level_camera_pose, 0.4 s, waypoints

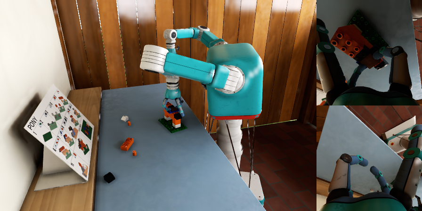R 64 452 1583, -1 100 0, 8 0 -100, 11, tips 0 -13 111, 96 0 108, 0 12 111, -92 0 112. L 49 554 1102, 0 100 1, 90 0 43, 27, tips 0 20 110, 98 0 106, 0 -20 110, -98 0 106. Base. Camera 651, -2 43 90, 100 5 0
R516613646499600500508500400011t500500500i500500500m500500500r500500500 L512638525500600501590500543027t500500500i500500500m500500500r500500500 B500500500

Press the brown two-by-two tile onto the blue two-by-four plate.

R516613646500600500508501400012r497500497 L512639525500600500590500543025t500501500r501500500
